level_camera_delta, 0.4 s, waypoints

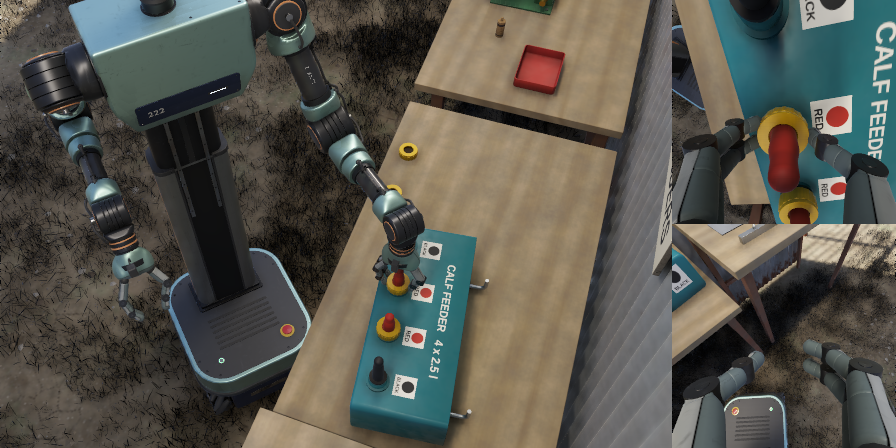R -458 1454 820, 28 77 -58, -90 0 -44, 42, tips 0 -31 146, 12 29 147, -12 29 147. L 110 1525 925, 0 100 0, 90 0 -44, 46, tips 0 32 145, 12 -31 146, -12 -32 146. Base. Camera 1685, -2 81 58, 100 3 0

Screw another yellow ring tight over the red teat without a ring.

R499500500500500500500t500500500i500500500m500501500 L499499501500501500488t500501500 B500501500
